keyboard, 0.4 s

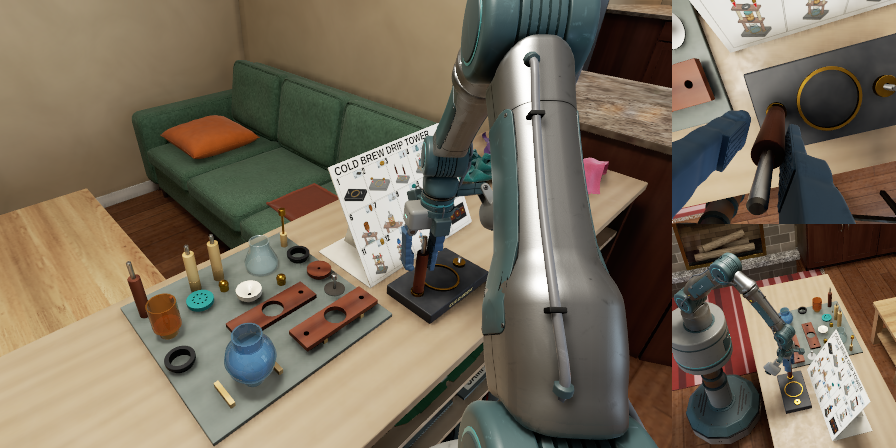R 196 595 731, -1 100 0, 98 1 17, 34. Base. Camera 713, 0 56 83, 100 0 0

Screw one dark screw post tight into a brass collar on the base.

> r1 w7 q24
